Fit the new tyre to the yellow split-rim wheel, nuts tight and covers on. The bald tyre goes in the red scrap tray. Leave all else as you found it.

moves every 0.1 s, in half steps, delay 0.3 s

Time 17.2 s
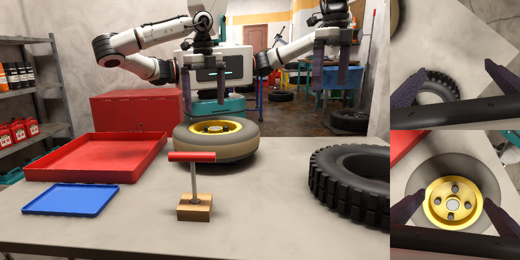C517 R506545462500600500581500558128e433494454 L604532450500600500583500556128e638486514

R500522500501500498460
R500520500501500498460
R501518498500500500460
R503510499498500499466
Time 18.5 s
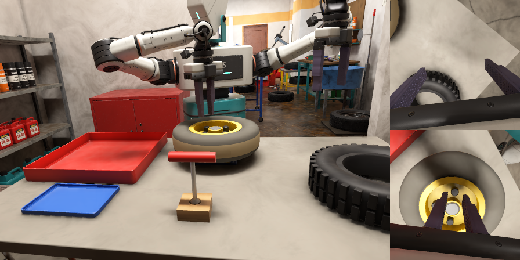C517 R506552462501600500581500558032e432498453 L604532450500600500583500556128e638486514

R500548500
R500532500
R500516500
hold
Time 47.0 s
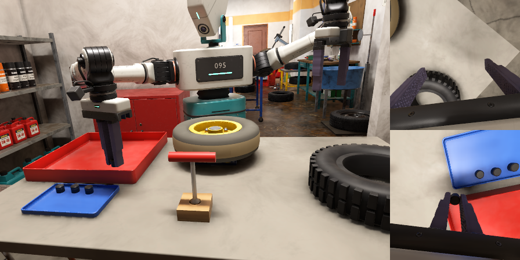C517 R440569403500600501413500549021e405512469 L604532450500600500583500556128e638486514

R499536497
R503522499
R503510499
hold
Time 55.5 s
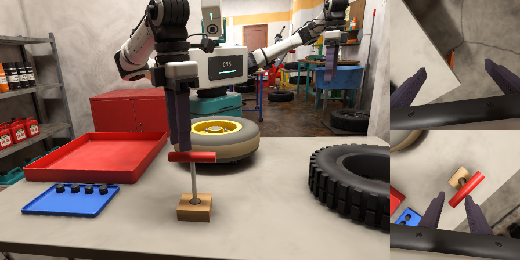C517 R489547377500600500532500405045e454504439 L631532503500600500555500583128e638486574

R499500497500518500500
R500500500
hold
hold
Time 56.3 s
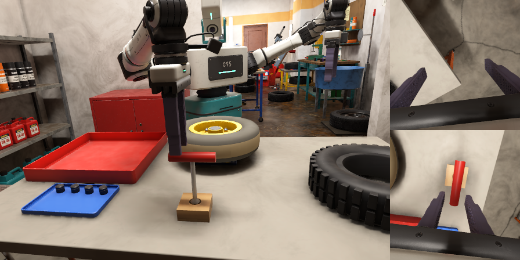C517 R488548375500600500483500401045e456504439 L631532503500600500555500583128e638486574

R521546496
R510532497
R503516499
hold
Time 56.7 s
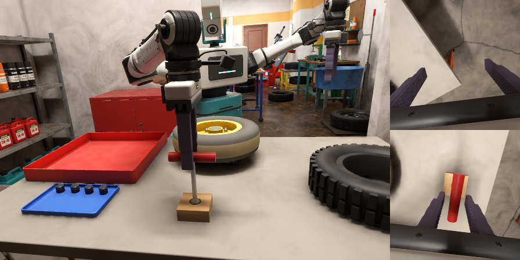C517 R494557374500600500484500401045e459508438 L631532503500600500555500583128e638486574

hold
R499500502500498500460
R499500502500500500460
R500500500500500500460e497496503
R500500500500500500460e497492501
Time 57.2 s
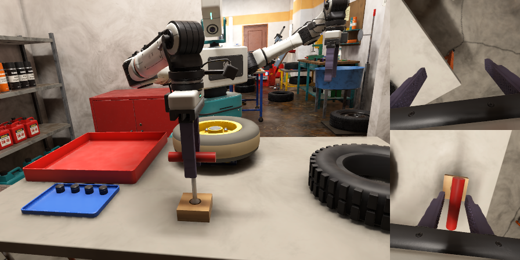C517 R495560374500600500483500401045e459510438 L631532503500600500555500583128e638486574

hold
hold
hold
hold
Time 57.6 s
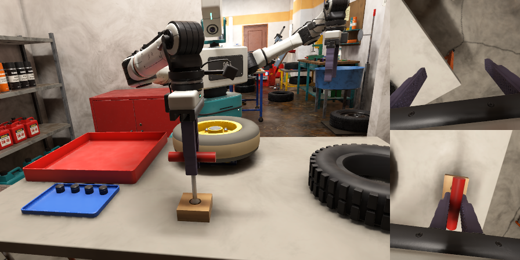C517 R495560374500600500484500401021e458509438 L631532502500600500555500583128e638486574

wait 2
R500486500
R502466501500498500500
R505440513500490500500
R509420530500482500500
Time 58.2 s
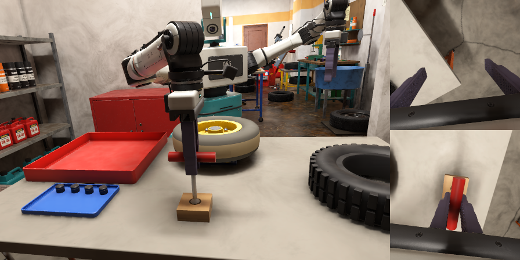C517 R495560374500600500484500401021e458509438 L631532503500600500555500583128e638486574

R521424560500472500500
R532440586500462500500e456480512
R536450597500454500500e456468517
R537452599503450499500e463454522
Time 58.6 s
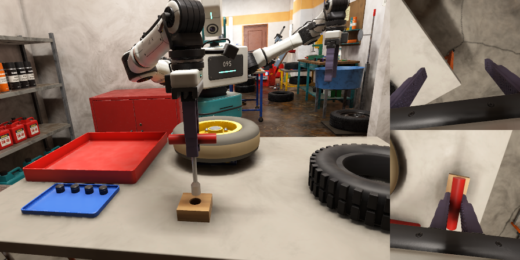C517 R496548377500600500491500400021e459504438 L631532502500600500555500583128e638486574

R538456602504448500500e474450522
R538462604504446500500e481454520
R539474606502448501500e485460520
R540486607503450499500e490474513
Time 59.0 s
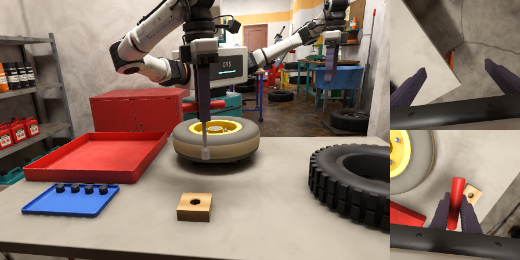C517 R504535400500600498529498404021e448495443 L631532503500600500555500583128e638486574

R542494610504454500500e500486504
R540500607504460500500e508490501
R536520592503472499500
R529540572503482499500
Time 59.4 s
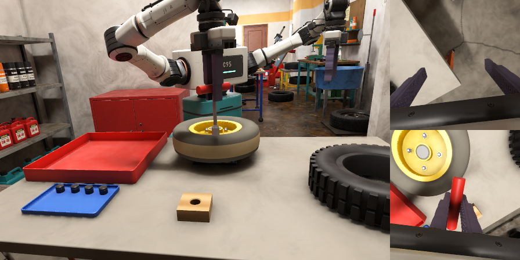C517 R513530424500600499564499423021e446489446 L631532503500600500555500583128e638486574

R516544541
R505536513
R501528503
R502520501500500500500
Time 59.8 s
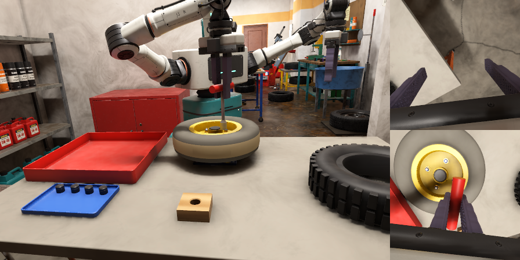C517 R519536442500600500577500437021e447489445 L631532503500600500555500583128e638486574

R500510500
hold
R500500500
hold
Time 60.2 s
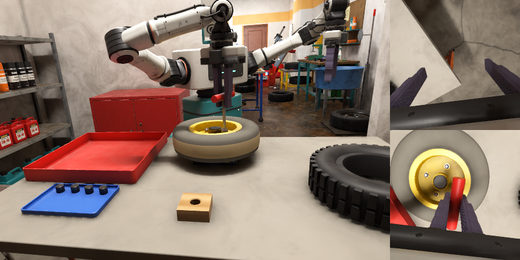C517 R520541442500600500577500437021e446491445 L631532503500600500555500583128e638486574

R500498500500492500500
R500498500500452500500
R500498500500410500500e502506496
R500500500500392500500
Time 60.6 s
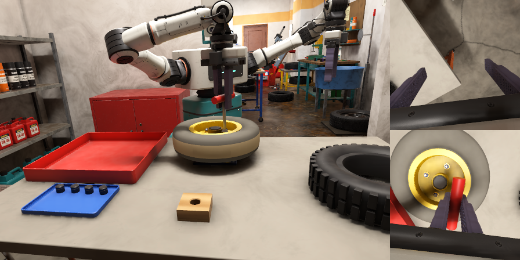C517 R520542442500600500578500437021e446491445 L631532503500600500555500583128e638486574

R502500501500388500500
R502500501500388500500e503508497
R500500500500390500500
R500498500500390500500
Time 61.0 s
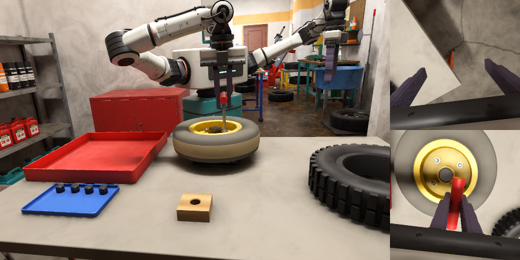C517 R520542442500600500599500511021e447494444 L631532503500600500555500583128e638486574

R500498500500388500500
R502500501500388500500e503506497
R502500501500390500500
R502500501500390500500
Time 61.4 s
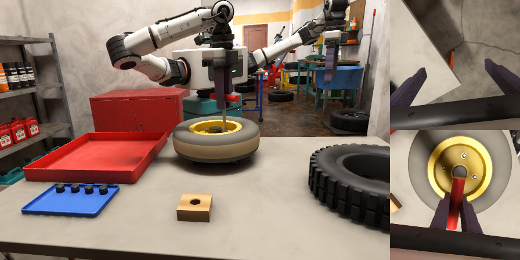C517 R520542442500600500566500576021e448496443 L631532503500600500555500583128e638486574

R500500500500388500500
R500498500500388500500e497498501
R500498500500388500500e496488505
R500498500500390500500
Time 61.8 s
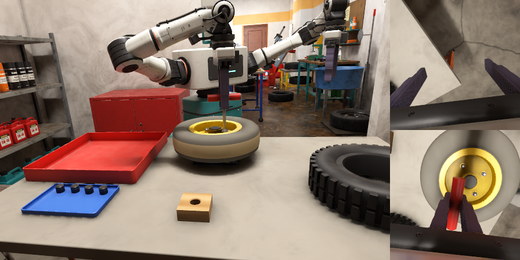C517 R520542442500600500475500597021e449499442 L631532503500600500555500583128e638486574

R500498500500390500500
R500498500500388500500e497496501
R500498500500388500500e494488504
R499498502498390499500
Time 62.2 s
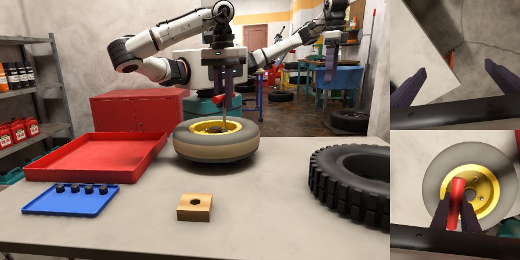C517 R520542443500600500411500545021e449499442 L631532503500600500555500583128e638486574

R500498500498390499500
R500498500500388500500e497498501
R500500500500388500500e496488505
R500500500500388500500
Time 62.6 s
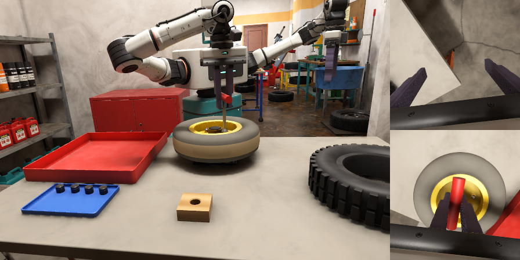C517 R520541443500600499404500472021e449498442 L631532503500600500555500583128e638486574

R500498500500396500500
R500492500500436500500
R500486500500488500500
R500488500498546499500e498486504
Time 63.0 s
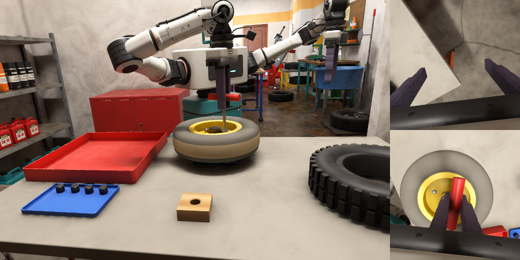C517 R520541443500600500467500406021e449499442 L631532503500600500555500583128e638486574

R500496500498592499500e493484506
R500498500500612500500
R500498500501614498500e498486506
R500500500500614500500
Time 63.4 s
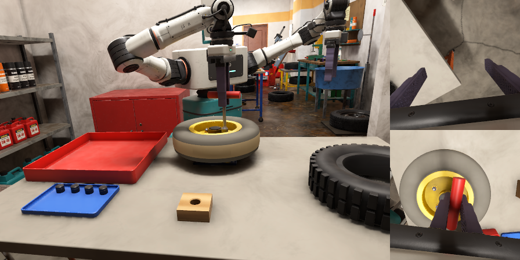C517 R520540443500600499452499413021e449498442 L631532503500600500555500583128e638486574

R500500500500614500500
R502500501500616500500e498486506
R500498500500616500500
R500498500500614500500
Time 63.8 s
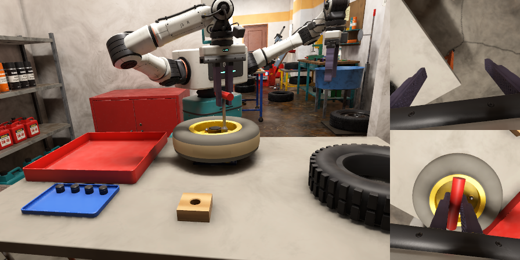C517 R520540443500600500402500482021e448495443 L631532503500600500555500583128e638486574

R500500500500614500500e498486506
R500498500500616500500
R500498500500616500500
R500500500500614500500e495486507
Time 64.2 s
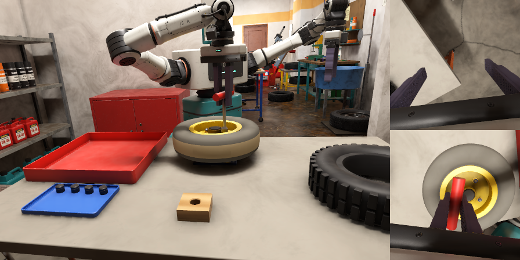C517 R520540442500600500432500573021e448492444 L631532503500600500555500583128e638486574

R501498498500614500500
R500498500500616500500e495484507
R500500500501616498500
R500498500501616498500
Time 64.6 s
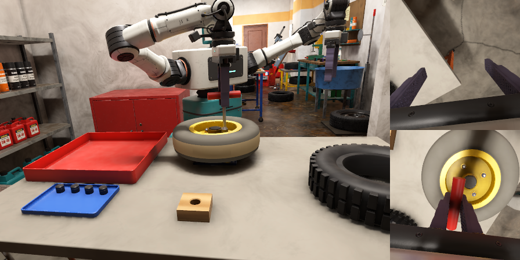C517 R520540442500600500513500599021e447489446 L631532503500600500555500583128e638486574

R498498499500616500500e496484509
R500498500500614500500
R499498502500614500500
R497500501500616500500e498482510
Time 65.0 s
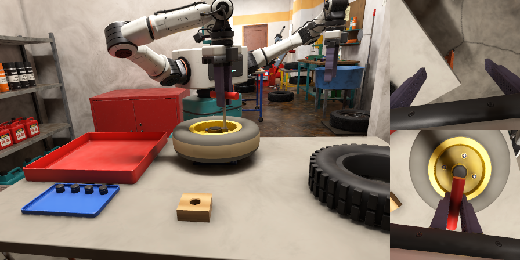C517 R520540442500600500586500551021e446486447 L631532503500600500555500583128e638486574

R500500500501616498500
R502498501501614498500
R500500500500606500500e498482510
R500506500500566500500
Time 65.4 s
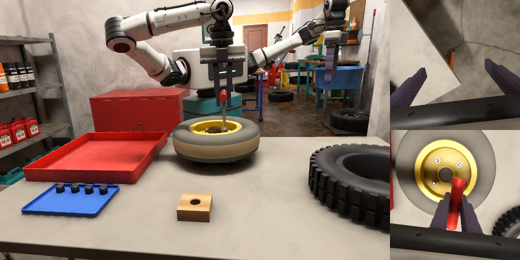C517 R520540442500600500597500476021e446483449 L631532503500600500555500583128e638486574

R499510502500522500500
R500508500
R500502500500500500500
hold
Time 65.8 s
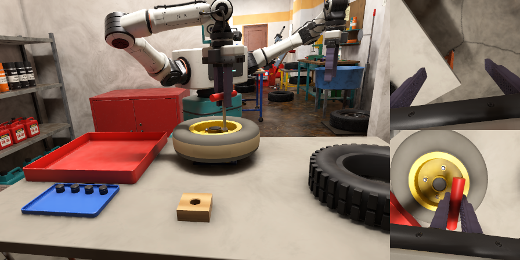C517 R520541443500600500565500424021e445480450 L631532503500600500555500583128e638486574

hold
R501500498500452500500
R501500498500402500500
R500500500500388500500e500514494
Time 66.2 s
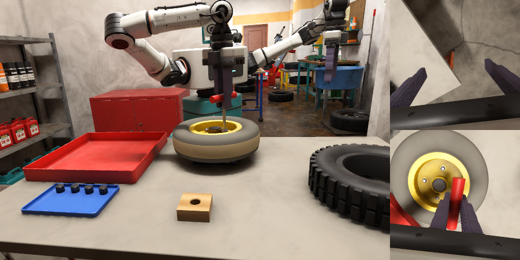C517 R520541443500600500565500424021e445481450 L631532503500600500555500583128e638486574

R500500500500388500500
R500500500500386500500
R500500500500386500500e500512494
R500500500501386498500
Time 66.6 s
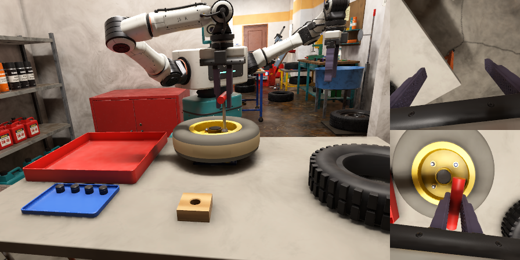C517 R520541442500600500599500483021e445483449 L631532503500600500555500583128e638486574

R502500501500386500500
R502500501500386500500e505510493
R502498501500386500500
R500498500500388500500
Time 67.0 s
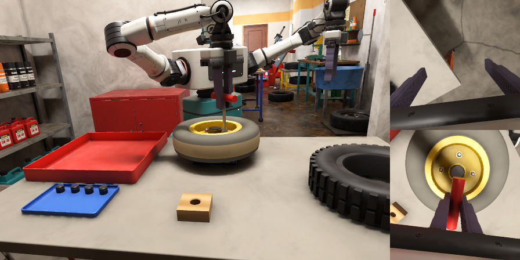C517 R520541442500600500568500573021e446488446 L631532503500600500555500583128e638486574

R500498500500388500500e502512494
R500498500500386500500
R500498500500386500500e504510495
R500498500500388500500
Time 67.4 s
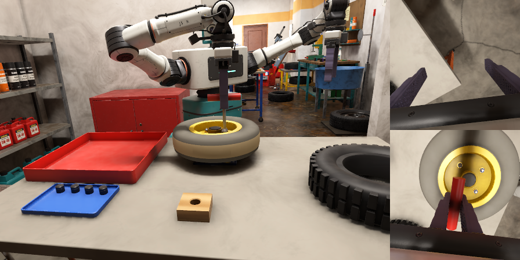C517 R520541442500600500488500599021e447490445 L631532503500600500555500583128e638486574

R500498500500388500500e502510496
R500498500500386500500
R499498502498386499500
R499498502498386499500e502508496
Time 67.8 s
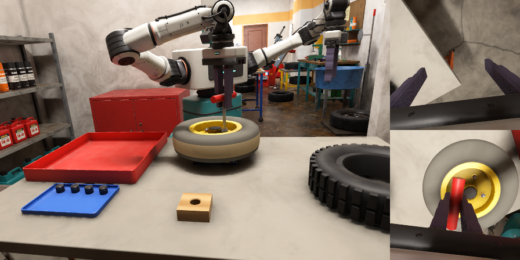C517 R520541442500600500423500564021e447493444 L631532503500600500555500583128e638486574

R500500500500386500500
R500500500500386500500
R500500500500386500500e503508497
R500500500500386500500
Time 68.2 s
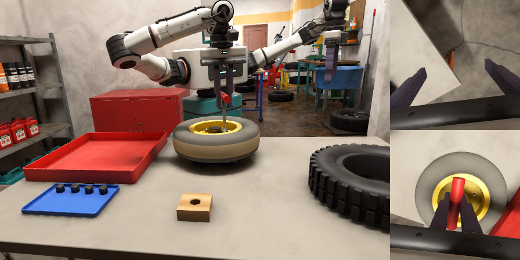C517 R520541443500600500402500481021e448495443 L631532503500600500555500583128e638486574

R500498500500396500500
R500492500500436500500
R500486500500486500500
R500488500500546500500e498488504
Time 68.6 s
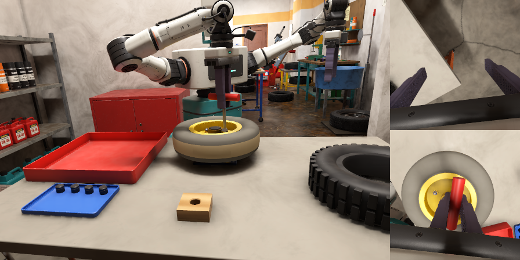C517 R520541443500600500459500409021e449498442 L631532503500600500555500583128e638486574

R500494500500592500500e495482507
R500500500500612500500
R500500500500614500500
R500500500500614500500e498486506
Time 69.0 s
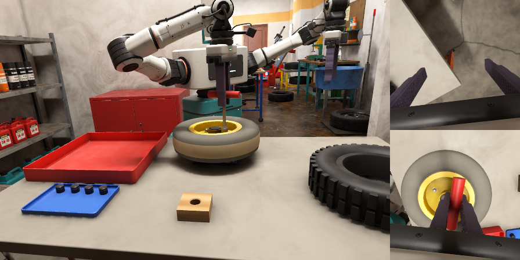C517 R520539443500600500436500423021e449496443 L631532503500600500555500583128e638486574

R502498501500614500500
R502498501500614500500
R500500500500616500500e498486506
R501498498500616500500
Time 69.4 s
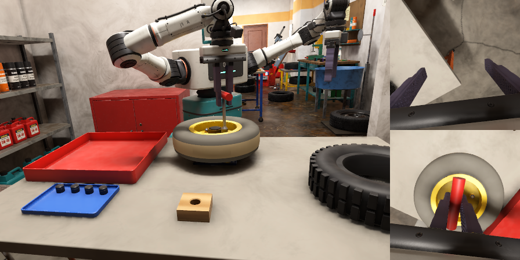C517 R520539443500600500400500500021e448494443 L631532503500600500555500583128e638486574

R500498500500614500500e500484506
R500500500500614500500
R500498500500616500500
R498498499502616501500e497484507
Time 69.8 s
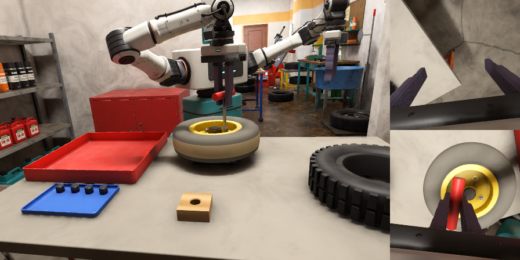C517 R520539442500600500437500578021e447491445 L631532503500600500555500583128e638486574

R498498499500614500500
R500498500500614500500
R500500500500616500500e497486507
R500500500500616500500
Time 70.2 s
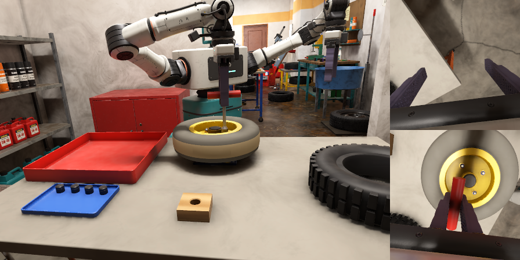C517 R520539442500600500510500599021e447489446 L631532503500600500555500583128e638486574

R499498502500616500500e496484509
R499498502501616498500
R500498500501614498500e496484509
R500500500500614500500
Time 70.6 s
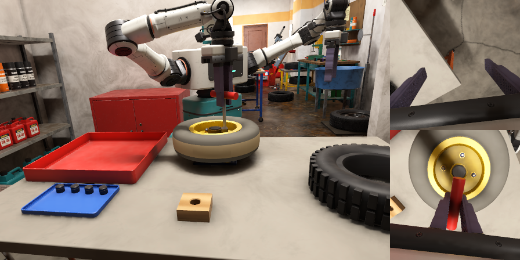C517 R520539442500600500589500545021e446485448 L631532503500600500555500583128e638486574

R500498500500616500500
R500498500500616500500e497480512
R500500500500606500500
R499506502500566500500
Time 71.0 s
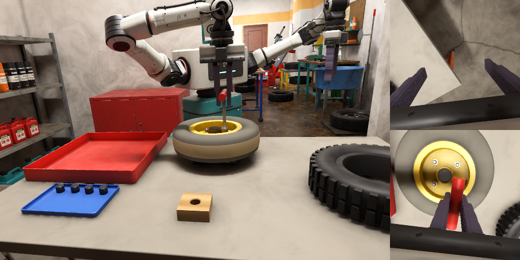C517 R520539442500600500595500469021e445482449 L631532503500600500555500583128e638486574

R499512502
R500508500
R500502500500500500500
hold
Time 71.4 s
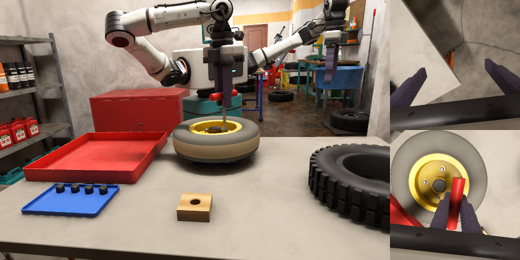C517 R520541443500600500559500419021e445480451 L631532503500600500555500583128e638486574

hold
R500498500500452500500
R500498500500402500500e500512494
R501500498500386500500
R501500498500386500500
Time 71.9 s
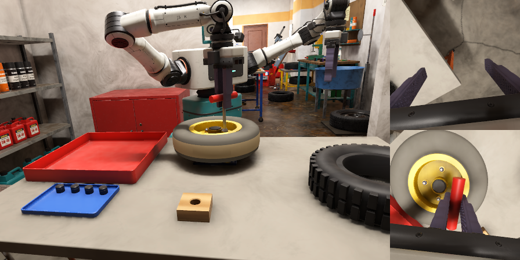C517 R520541443500600500563500422021e445481450 L631532503500600500555500583128e638486574

R501500498500386500500e501514492
R500500500501384498500
R500500500500384500500
R502500501500384500500e500512494
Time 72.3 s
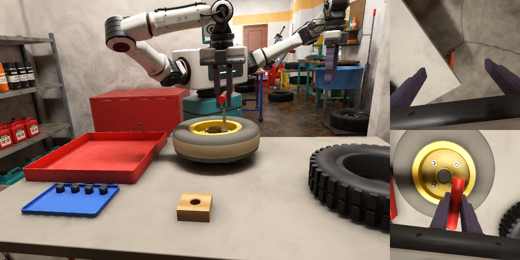C517 R520541442500600500599500487021e445484449 L631532503500600500555500583128e638486574

R502500501500386500500
R502498501500386500500
R500498500500384500500e502512494
R500498500501384498500
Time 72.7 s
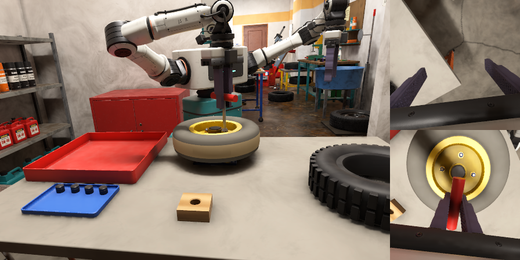C517 R520541442500600500564500577021e446487447 L631532503500600500555500583128e638486574

R500498500500386500500e500510496
R502498501500386500500
R502498501500384500500
R500498500500384500500e502508496
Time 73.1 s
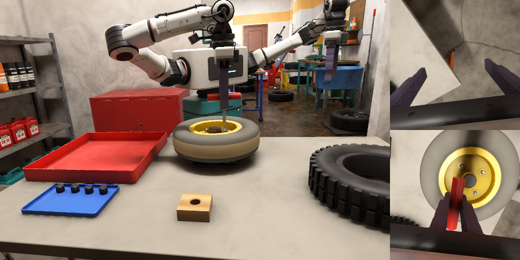C517 R520541442500600500492500600021e446490445 L631532503500600500555500583128e638486574

R499498502500386500500
R499498502498386499500
R500500500500384500500e500512496
R500500500500384500500
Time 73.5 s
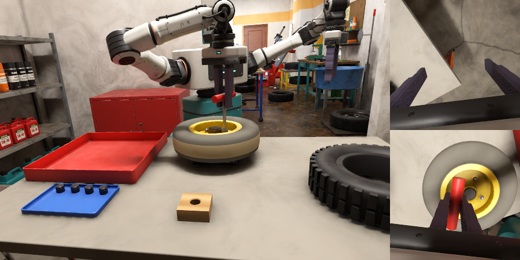C517 R520541442499600500412499547021e448493444 L631532503500600500555500583128e638486574

R500500500500386500500
R500500500500386500500e499510497
R500500500500384500500
R500498500500392500500
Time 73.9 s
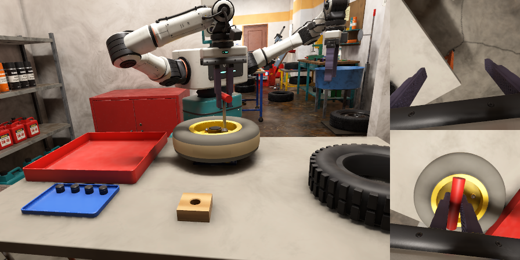C517 R520541443500600500404500472021e448495443 L631532503500600500555500583128e638486574

R500492500500434500500
R500486500501486498500
R500488500500546500500e498486504
R500496500500594500500e498482506
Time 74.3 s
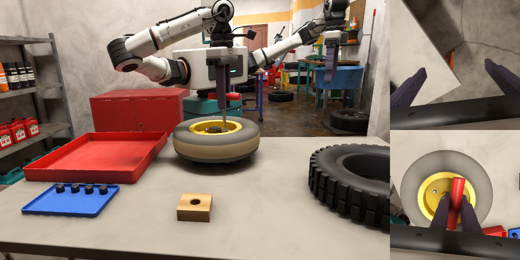C517 R520541443500600500464500407021e449498442 L631532503500600500555500583128e638486574

R502498501500612500500
R500498500500614500500
R500500500500614500500e495486507
R500500500500614500500
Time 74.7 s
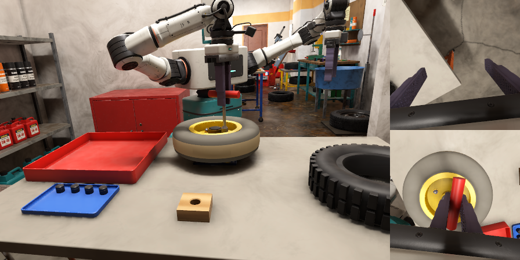C517 R520539443500600500427500431021e448495443 L631532503500600500555500583128e638486574

R500498500500614500500
R500498500500614500500e498484506
R500498500500616500500
R500498500500616500500
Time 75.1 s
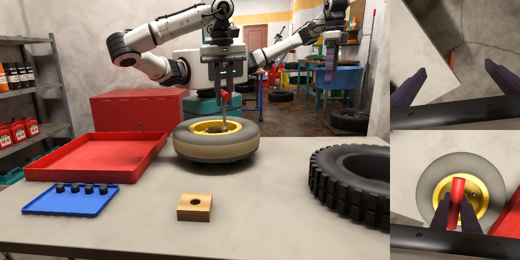C517 R520539443500600500400500501021e448493444 L631532503500600500555500583128e638486574

R500500500500614500500e497486507
R501500498500614500500
R500498500500616500500
R500498500502616501500e497484507
